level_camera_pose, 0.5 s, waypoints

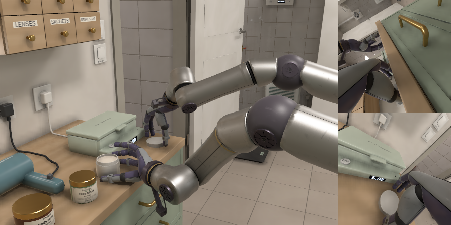R -46 442 1065, -1 100 2, -57 -3 82, 78, tips 16 4 136, 27 99 138, 5 98 138, -11 31 88. L -169 439 840, -97 14 21, -21 7 -98, 74, tips 32 -19 140, 28 -108 138, 6 -110 139, -18 -124 131. Camera 465, 0 31 95, 100 1 0
R489610516499600502443497582078t500500500i500500500m500500500r500500500 L458610460403514521479507402074t500500500i500500500m500500500r500500500

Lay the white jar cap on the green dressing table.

R493593514499600503443497582078i500501500 L474604456403515521480507402075t508502499r500499500
